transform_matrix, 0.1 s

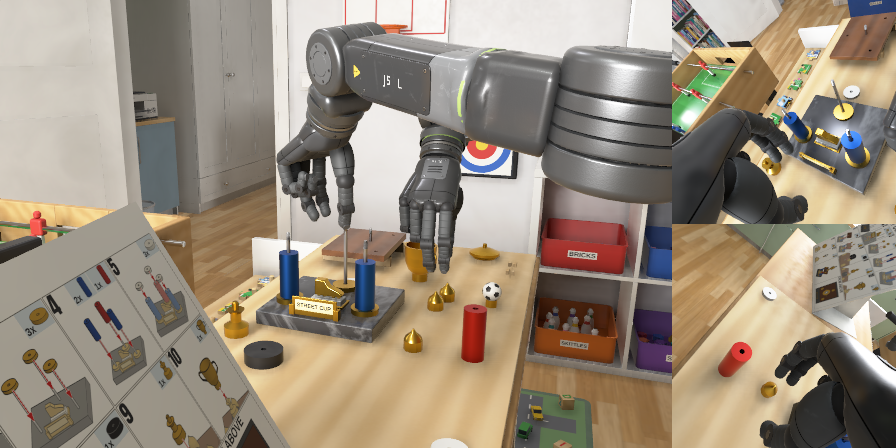R 412 -202 867, -3 1 -100, 40 91 0, 46, tips 15 16 124, 24 77 125, 6 77 125, -10 40 66, -21 39 60. L 568 -163 940, -12 -7 -99, -49 87 0, 44, tips 15 -17 124, 24 -77 125, 6 -76 126, -10 -40 66, -22 -39 59. Base. Camera 596 604 1125, -4 -97 -25, -100 5 0
right matrix: -0.914 0.404 -0.034 0.412 0.404 0.915 0.014 -0.202 0.037 -0.001 -0.999 0.867; gripper: 0.046; thumb: 0.015 0.016 0.124; index: 0.024 0.077 0.125; middle: 0.006 0.077 0.125; ring: -0.010 0.040 0.066; little: -0.021 0.039 0.060
left matrix: -0.862 -0.492 -0.120 0.568 -0.487 0.871 -0.070 -0.163 0.139 -0.002 -0.990 0.940; gripper: 0.044; thumb: 0.015 -0.017 0.124; index: 0.024 -0.077 0.125; middle: 0.006 -0.076 0.126; ring: -0.010 -0.040 0.066; little: -0.022 -0.039 0.059
base: 0.000 0.000 0.000

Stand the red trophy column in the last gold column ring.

right matrix: -0.956 0.293 -0.016 0.392 0.293 0.956 0.006 -0.155 0.017 0.001 -1.000 0.850; thumb: 0.016 0.017 0.124
left matrix: -0.862 -0.492 -0.119 0.568 -0.487 0.870 -0.070 -0.163 0.138 -0.002 -0.990 0.940; gripper: 0.045; index: 0.024 -0.076 0.125; little: -0.022 -0.040 0.060
